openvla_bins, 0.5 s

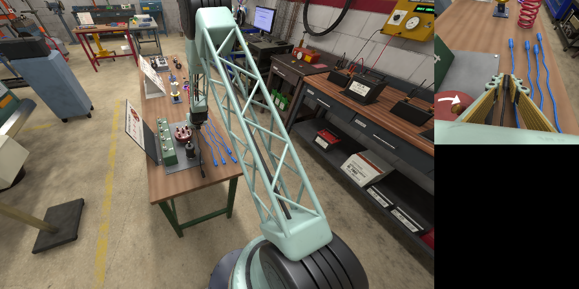R -168 -140 1186, -20 7 98, 95 -21 21, 17. Camera 1585, 0 -70 -72

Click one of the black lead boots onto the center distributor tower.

128 124 123 127 129 129 0
